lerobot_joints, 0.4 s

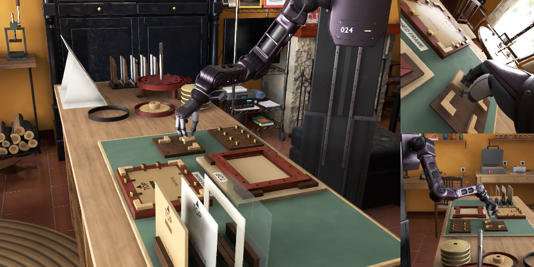R joints -20 29 31 101 19 -61 26, 319 -495 78, 0 -1 -100, 72 -69 1, 9, tips 12 26 104, 21 47 106, 6 47 105, -9 35 47, -18 35 43. Torso joints 852. Base. Camera 1566 -136 568, -91 -23 -35, -25 97 2
{"j1.pos": -20.3, "j2.pos": 28.9, "j3.pos": 31.3, "j4.pos": 100.5, "j5.pos": 19.0, "j6.pos": -60.9, "j7.pos": 25.8, "grip.pos": 12, "thumb_x.pos": 12.2, "thumb_y.pos": 25.5, "thumb_z.pos": 104.3, "index_x.pos": 20.6, "index_y.pos": 47.4, "index_z.pos": 105.8, "middle_x.pos": 6.3, "middle_y.pos": 47.4, "middle_z.pos": 105.1, "ring_x.pos": -8.8, "ring_y.pos": 35.3, "ring_z.pos": 47.4, "little_x.pos": -18.4, "little_y.pos": 35.1, "little_z.pos": 42.9, "t1.pos": 851.5, "forward.pos": 0.0, "left.pos": 0.0, "turn_left.pos": 0.0}

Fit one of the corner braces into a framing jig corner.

{"j1.pos": -35.1, "j2.pos": 36.0, "j3.pos": 23.0, "j4.pos": 111.8, "j5.pos": 40.1, "j6.pos": -48.8, "j7.pos": 3.9, "grip.pos": 0, "thumb_x.pos": 12.8, "thumb_y.pos": 38.8, "thumb_z.pos": 100.3, "index_x.pos": 18.2, "index_y.pos": 39.9, "index_z.pos": 103.3, "middle_x.pos": 5.2, "middle_y.pos": 39.9, "middle_z.pos": 101.5, "ring_x.pos": -9.0, "ring_y.pos": 35.4, "ring_z.pos": 47.3, "little_x.pos": -18.0, "little_y.pos": 35.1, "little_z.pos": 42.8, "t1.pos": 851.6, "forward.pos": 0.1, "left.pos": 0.0, "turn_left.pos": 0.0}
